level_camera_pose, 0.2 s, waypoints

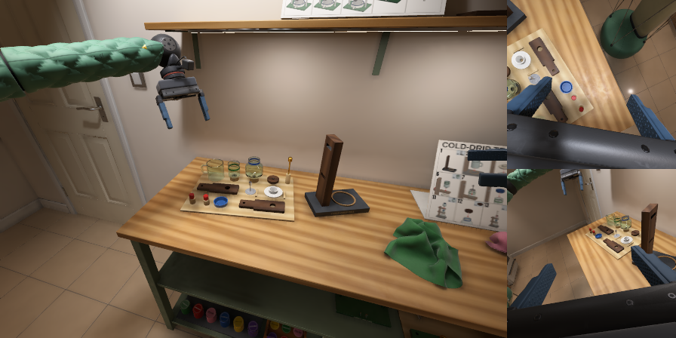R 408 201 341, -80 28 52, 56 7 82, 110. L -198 222 656, 29 88 -38, -79 0 -62, 110. Camera 601, 0 52 86, 100 0 0
R602550335420528552556507582110 L450555414529588462421500438110

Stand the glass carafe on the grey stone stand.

L450566425529588463421500438110
